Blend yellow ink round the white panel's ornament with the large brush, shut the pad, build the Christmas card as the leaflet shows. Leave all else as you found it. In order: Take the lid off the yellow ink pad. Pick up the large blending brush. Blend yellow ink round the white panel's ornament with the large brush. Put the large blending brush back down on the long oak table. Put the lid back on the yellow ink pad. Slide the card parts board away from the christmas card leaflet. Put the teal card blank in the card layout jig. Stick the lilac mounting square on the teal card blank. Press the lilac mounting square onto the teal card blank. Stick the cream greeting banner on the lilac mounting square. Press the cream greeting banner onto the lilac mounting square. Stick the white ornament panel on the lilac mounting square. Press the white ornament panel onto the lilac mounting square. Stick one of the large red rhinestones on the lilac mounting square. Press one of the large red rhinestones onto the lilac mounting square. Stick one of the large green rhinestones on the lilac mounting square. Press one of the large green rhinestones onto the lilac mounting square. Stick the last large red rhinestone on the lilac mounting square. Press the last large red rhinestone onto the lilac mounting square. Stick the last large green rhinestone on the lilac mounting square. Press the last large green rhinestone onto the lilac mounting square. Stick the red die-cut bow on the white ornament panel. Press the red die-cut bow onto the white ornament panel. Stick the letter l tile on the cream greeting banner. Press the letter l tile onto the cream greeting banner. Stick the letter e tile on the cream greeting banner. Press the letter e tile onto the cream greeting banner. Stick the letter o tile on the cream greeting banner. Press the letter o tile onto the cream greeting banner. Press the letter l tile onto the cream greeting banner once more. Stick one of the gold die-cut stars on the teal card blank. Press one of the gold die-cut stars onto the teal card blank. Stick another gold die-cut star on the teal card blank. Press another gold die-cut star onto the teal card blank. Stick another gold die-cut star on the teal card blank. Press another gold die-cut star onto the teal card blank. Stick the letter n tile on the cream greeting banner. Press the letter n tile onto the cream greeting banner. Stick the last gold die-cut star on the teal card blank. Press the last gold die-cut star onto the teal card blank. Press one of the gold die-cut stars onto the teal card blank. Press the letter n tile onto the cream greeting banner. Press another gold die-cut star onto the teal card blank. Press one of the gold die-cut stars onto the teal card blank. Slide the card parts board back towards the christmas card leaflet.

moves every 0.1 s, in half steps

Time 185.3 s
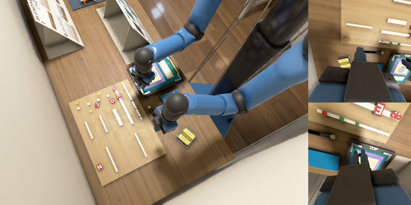C567 R501741367500600499418500557011e557704420 L516725308481598492458500591000e597702331

R518500505
hold
hold
hold
hold
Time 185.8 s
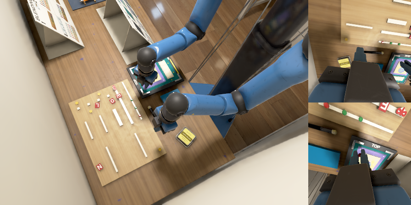C567 R503742367501600500416501555011e558704421 L516725308481598492458500591000e597702331

R500526500
R500550500
R502544501
R500526500
R500512500
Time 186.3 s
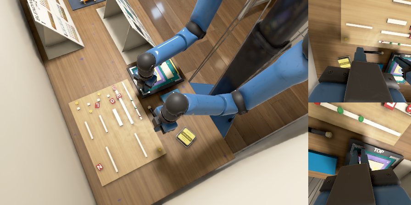C567 R503751367501600500416501555011e560704422 L516725308481598492458500591000e597702331

R500506500499500502506
hold
hold
hold
hold
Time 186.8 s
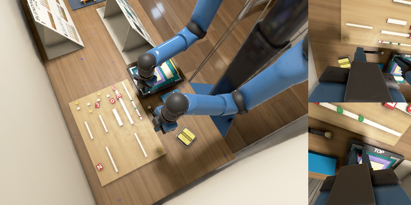C567 R503751367500600499416500555017e560704422 L516725308481598492458500591000e597702331

hold
R500498500
R500488500
R500478500500500500489
R500484500
hold
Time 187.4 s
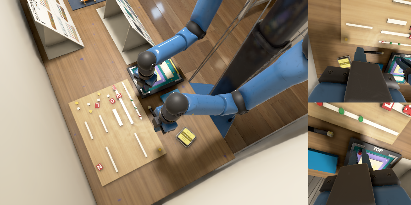C567 R503748367500600499416500555017e560704422 L516725308481598492458500591000e597702331

hold
hold
hold
hold
R503508504
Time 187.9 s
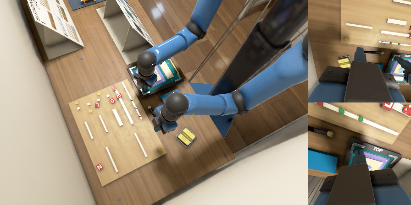C567 R503748367500600499416500555001e560704422 L516725308481598492458500591000e597702331

R505516507
R504512506
hold
R503506504501500498500
hold
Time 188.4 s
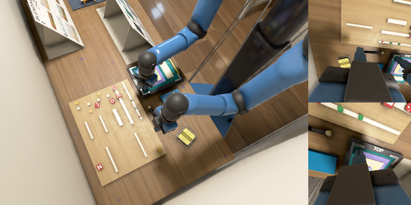C567 R503750368500600499416501555001e560704423 L516725308481598492458500591000e597702331

hold
R500482496500502500520
R493460483500506500500
R480464456500512500500
R467482432501516498500
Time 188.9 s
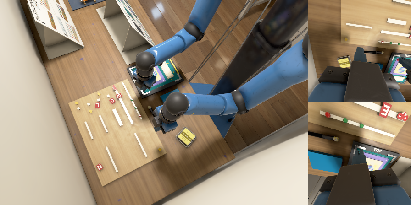C567 R501744361500600499420501560007e557703419 L516725308481598491458500591000e597702331

R464490421501520498500
R464492421500520500500
R468492430499518502500
R474492444499516502500
R482494460500510500500
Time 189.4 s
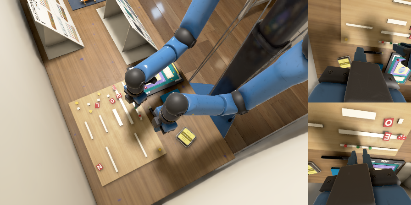C567 R492742343500600500431500572021e545696403 L516725308481598492458500591000e597702331

R489496472500506500500
R494498486
hold
hold
hold
hold
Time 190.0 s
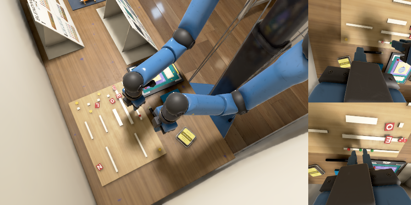C567 R491741340500600500432500574021e542694400 L516725308481598492458500591000e597702331

R499528502
R498552504
R500546504
R500526500499502502500
R500514500
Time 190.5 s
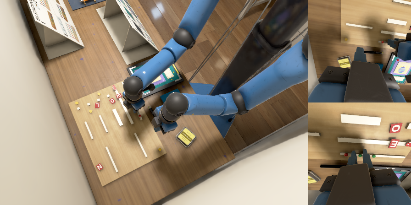C567 R491751340500600500433500574021e543695401 L516725308481598492458500591000e597702331

R502508501
R500504500
hold
hold
R500498500500500500486
hold
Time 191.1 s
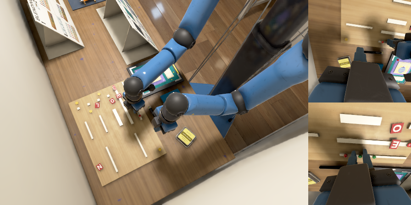C567 R491752340500600500433500574021e543695401 L516725308481598492458500591000e597702331

hold
hold
hold
hold
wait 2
R502470510
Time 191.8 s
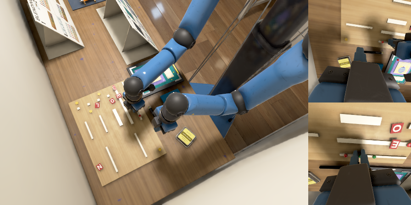C567 R491752340500600500433500574011e543695401 L516725308481598492458500591000e597702331

R500444527500504500500
R501456561500510500500
R502482593501514498500
R501494608501516498500
R500496610500516500500
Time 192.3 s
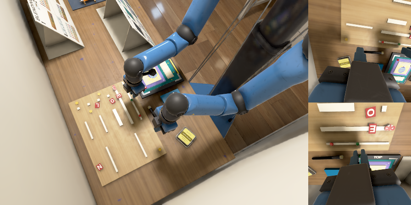C567 R490743355500600499439501579011e548700412 L516725308481598492458500591000e597702331

R500498610502516501500
R502498606502516501500
R503498596503516499500
R501498581503514499500
R500498558500510500500
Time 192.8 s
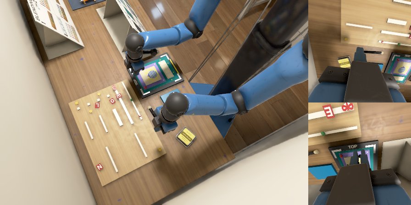C567 R490742385499600499453500588011e557704425 L516725308481598492458500591000e597702331

R501498538500506500500
R499500520
hold
R500500500
hold
hold
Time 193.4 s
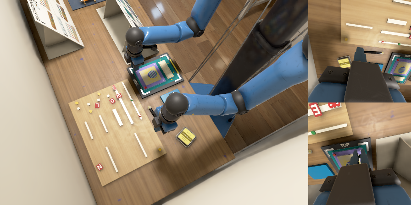C567 R490742390499600499455500589011e559705427 L516725308481598492458500591000e597702331

R499524502
R499546502
R499542502
R500524500
R500512500
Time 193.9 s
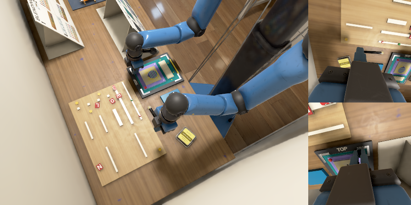C567 R490750391499600499455500589011e560705428 L516725308481598492458500591000e597702331

R502506501500498500510
R502502501500498500506
R500500500500500500500
hold
hold
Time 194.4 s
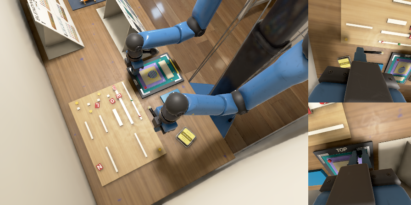C567 R490751391499600499455500589017e560705428 L516725308481598492458500591000e597702331

hold
R500498500
R500488500
R502480501500500500489
R502484501
hold
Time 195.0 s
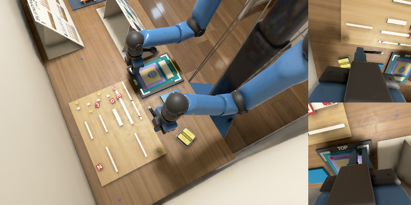C567 R490748391499600499455500589017e560705428 L516725308481598492458500591000e597702331

hold
hold
hold
hold
hold
R502500501
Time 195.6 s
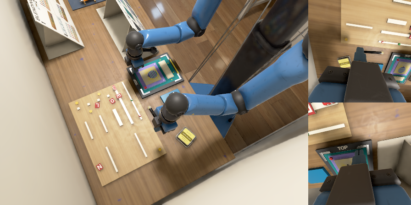C567 R490748391499600499455500589001e560705428 L516725308481598492458500591000e597702331

R507508504
R512516506
R511512505
hold
hold
